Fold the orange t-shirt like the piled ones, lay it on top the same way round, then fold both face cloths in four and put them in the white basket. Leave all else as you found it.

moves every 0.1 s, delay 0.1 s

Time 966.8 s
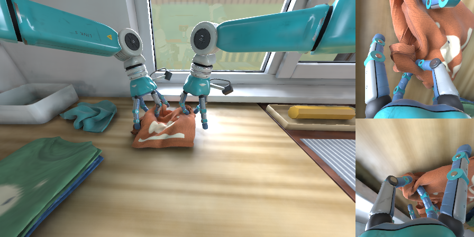C535 R513558345488599504406489467020t500483623i593500612m500516623r406500610e573496295 L480559343529594482579466449005t500511621i577500622m500493619r424500622e421491298 E500535

R502497500499500499500t500496500i502500498m500505500
R502497501498499498500t500490500m500509500
R502497501497498497500t500496500i504500496m500504500
R502498501497498496500t500490500m500511500
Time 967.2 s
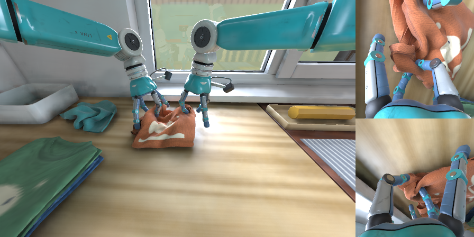C535 R514558346489599501406490466034t500476623i592500613m500523623r404500609e572495295 L480559343529594482579466449005t500511621i577500622m500493619r424500622e421491298 E500535

R501498501497498497500t500491500m500510500
R500499500
R501501500499500501500
R501502499499500502500
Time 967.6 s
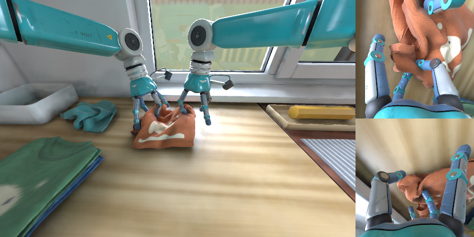C535 R515558346492600497407492464052t500467623i592500612m500533623r404500608e568494295 L480559343529594482579466449005t500511621i577500622m500493619r424500622e421491298 E500535

R500502499499500502500
R500501500500500502500
R500501499500500502500
R501501499499500502500
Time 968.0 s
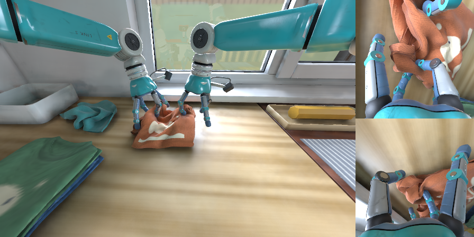C535 R515559346489599496407489464054t500466623i592500612m500534623r404500608e569495295 L480559343529594482579466449005t500511621i577500622m500493619r424500622e421491298 E500535

R500501499499500502500
hold
R500500499
hold
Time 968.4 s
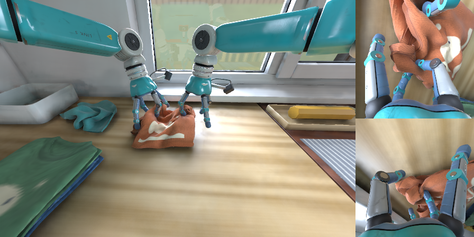C535 R515560346487599495408486465054t500466623i592500612m500534623r404500608e569496295 L480559343529594482579466449005t500511621i577500622m500493619r424500622e421491298 E500535

hold
R501499500
R502500500t500499500m500501500
R504500500
R507500500
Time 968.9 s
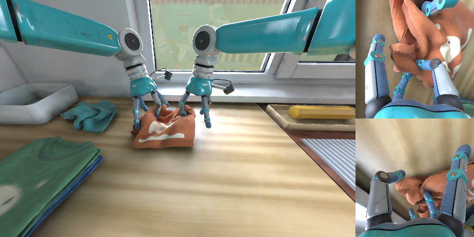C535 R515560346487599495408486464054t500466623i592500612m500534623r404500608e569496295 L480559343529594482579466449005t500511621i577500622m500493619r424500622e421491298 E500535

R509499501m500501501
R510499501
R508499500
R507499500m500499500
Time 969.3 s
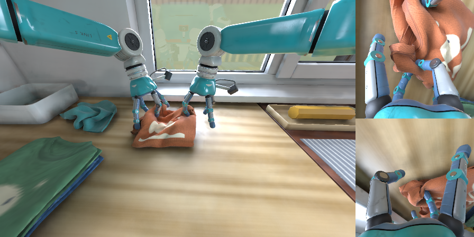C535 R519561347487599495408486464057t500465623i592500612m500536623r404500608e572497294 L480559343529594482579466449005t500511621i577500622m500493619r424500622e421491298 E500535

R505496500
R502492499
R500490499m500498499
R500489499e502492503
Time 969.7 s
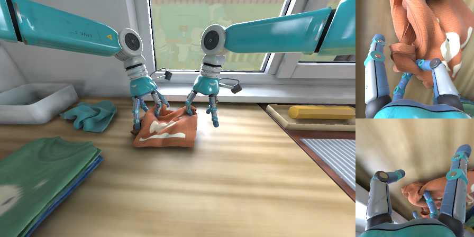C535 R521559347487599495408486464057t500465623i592500612m500536624r404500608e574496294 L480559343529594482579466449005t500511621i577500622m500493619r424500622e421491298 E500535

R499488499m500499500
R498488499
R496490498
R495493498
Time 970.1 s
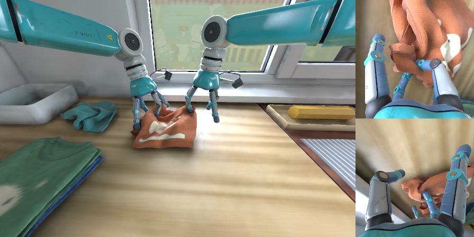C535 R520555347487599495408486464056t500465623i592500612m500535623r404500608e575493295 L480559343529594482579466449005t500511621i577500622m500493619r424500622e421491298 E500535

R493496497
R491497497
R490498497
R491499497
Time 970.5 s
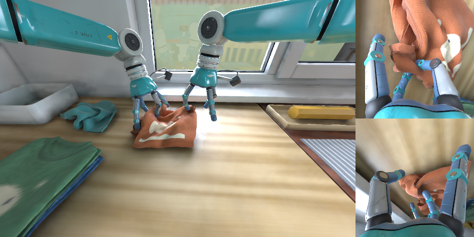C535 R517554346487599495408486464056t500465623i592500612m500535623r404500608e574493296 L480559343529594482579466449005t500511621i577500622m500493619r424500622e421491298 E500535

R494500498
R497501499
R499504499
R499508499
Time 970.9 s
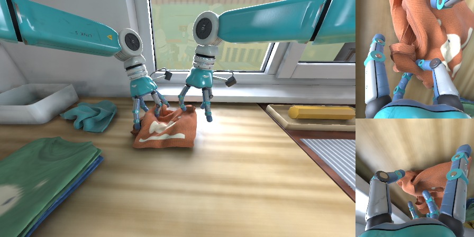C535 R515554345487599495408486464056t500465623i592500612m500535623r404500608e571493296 L480559343529594482579466449005t500511621i577500622m500493619r424500622e421491298 E500535

R500509499
R500508499
R500507499
R500506499
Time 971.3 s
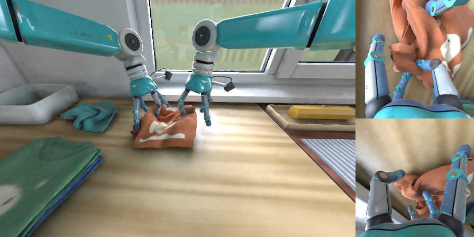C535 R514558345487599495407486465056t500465623i592500612m500535623r404500608e570495295 L480559343529594482579466449005t500511621i577500622m500493619r424500622e421491298 E500535

R500504499
R500502499
R500501500
hold
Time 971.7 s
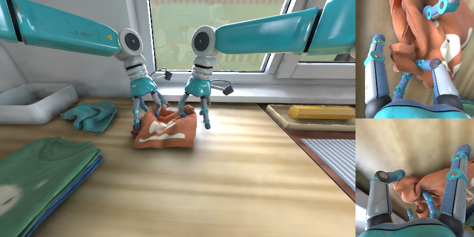C535 R514561345487599495408486464056t500465623i592500612m500535623r404500608e570496295 L480559343529594482579466449005t500511621i577500622m500493619r424500622e421491298 E500535

hold
R500498499
hold
R500499499500500501500
R501502499499499502500
R501506499498499503500
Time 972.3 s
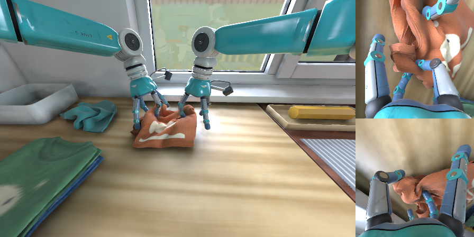C535 R514561345487599495408486464056t500465623i592500612m500535623r404500608e569496295 L480559343529594482579466449005t500511621i577500622m500493619r424500622e421491298 E500535

R500506499498500503500
R500503499499500503500
R500502499
hold
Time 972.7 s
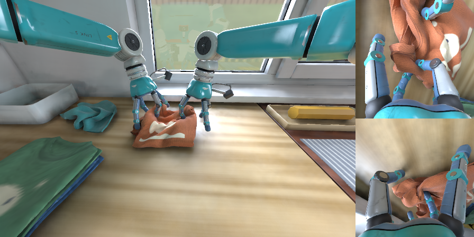C535 R515563345483598493409481464056t500465623i592500612m500535623r404500608e570498294 L480559343529594482579466449005t500511621i577500622m500493619r424500622e421491298 E500535

Rt500500501
hold
Rt500499501
R499501498t500499501m500500499
hold
Rm500499500
R499502498499500502500t500505499i503500497m500492499r501500501
R498502498499500503500t500511497i501500499m500483496r503500502
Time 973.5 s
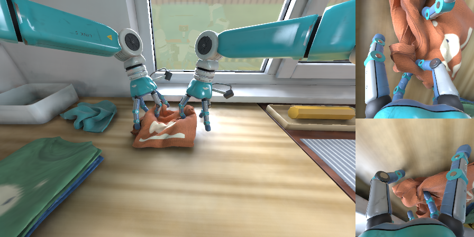C535 R515563345483598493409481464056t500465623i592500612m500535623r404500608e570498294 L480559343529594482579466449005t500511621i577500622m500493619r424500622e421491298 E500535

R497502498499500503500t500518494i499500501m500474491r504500504
R498500498499500502500t500518493i496500503m500475489r505500504
R499499499499500502500t500495503i503500497m500508504r497500498
R499500499499500502500t500490506m500517508
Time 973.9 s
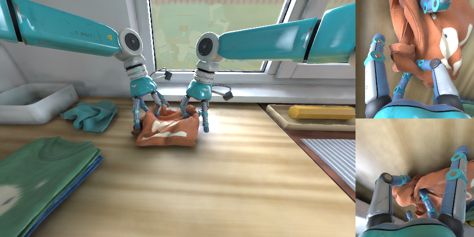C535 R514563345479597492409478464018t500482618i590500614m500513616r407500611e570499294 L481559343529594481579465449005t500511621i577500622m500493619r424500622e421491298 E500535

R498500498499500502500t500489505i507500494m500521508
R498501498499500502500t500496502m500507503r499500499
R498502498499500502500m500502501
R497502498499500502500t500501502m500496500
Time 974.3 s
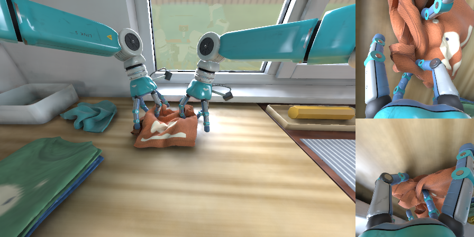C535 R513563345476597491410475465041t500475622i595500609m500530624r404500608e570499294 L480559343529594482579466449005t500511621i577500622m500493619r424500622e421491298 E500535

R496502497499500503500t500504499i499500501m500490496r501500501
R496502497499500503500t500512496i495500504m500479491r504500503
R497501497499499503500t500519490m500470483r505500504
R498500498499499504500t500517491i495500504m500474485r505500504
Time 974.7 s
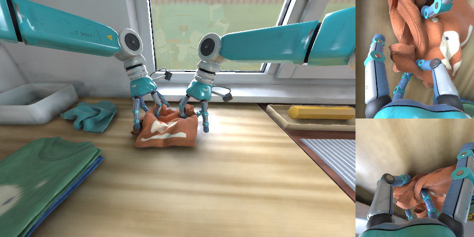C535 R512564344473596490411472465025t500481621i595500610m500519621r405500610e570500293 L480559343529594482579466449005t500511621i577500622m500493619r424500622e421491298 E500535

R499499498498500504500t500512494i495500504m500483490r505500504
R499500499498500504500i495500504m500486493r505500504
R498501499499500504500t500511495i494500504m500485491r506500504
R498500499499500504500t500512494i494500504m500483490r506500504
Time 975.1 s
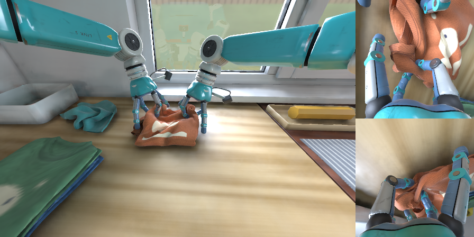C535 R511564344468594487413466466006t500489618i589500615m500509617r411500615e570501293 L480559343529594482579466449005t500511621i577500622m500493619r424500622e421491298 E500535

R498500498498500505500t500513494i494500504m500482490r506500504
R498501498497500505500t500513493i494500503r506500503
R498501498497500506500i496500502m500482490r504500502
R498502498498500506500t500514492i497500501m500481488
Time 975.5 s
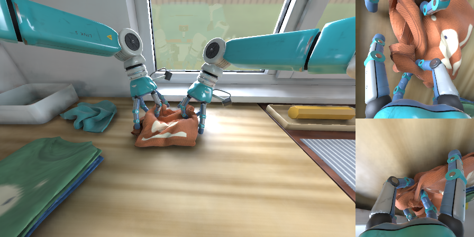C535 R511564344462591485415459467005t500490620i582500619m500509618r418500619e570502292 L480559343529594482579466449005t500511621i577500622m500493619r424500622e421491298 E500535

R499501499498500505500t500515491i497500501m500479486r503500502
R499501498499500503500t500515491i496500502m500478485
R498501498
Rr500500499
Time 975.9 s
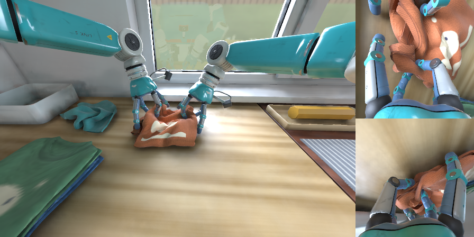C535 R510564343455587482419452468005t500491620i577500621m500510619r422500621e570504292 L480559343529594482579466449005t500511621i577500622m500493619r424500622e421491298 E500535

Rt500515490r499500499
Rm500477484r500500499
Rr502500501
hold
R500502499
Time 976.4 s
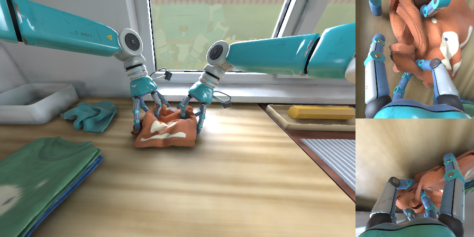C535 R510564343455587482419451468005t500491620i575500622m500510620r423500621e570504292 L480559343529594482579466449005t500511621i577500622m500493619r424500622e421491298 E500535

hold
hold
R500501499
hold
R500501499500500500500
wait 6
R500499498500500499500
R500496497500500498500 L500498499
R499492497501501496500 L500496498500500501500
